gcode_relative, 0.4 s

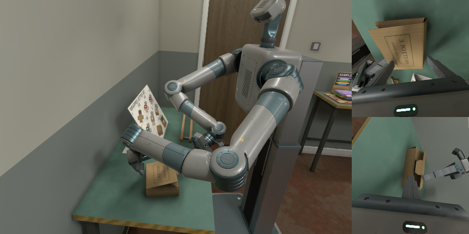R 436 195 50, 74 46 -49, 53 3 85, 0. L 552 221 65, -28 -44 -85, 94 7 -35, 116. Base. Camera 540 1001 670, -8 -91 -42, -100 6 5

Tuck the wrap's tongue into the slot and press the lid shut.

T1 G91 G1 X4.9 Y-0.6 Z-2.6 A0.3 B-2.0 C0.0 S0.0
T2 G91 G1 X5.3 Y0.8 Z-2.2 A-0.1 B-0.6 C0.0 S104.0
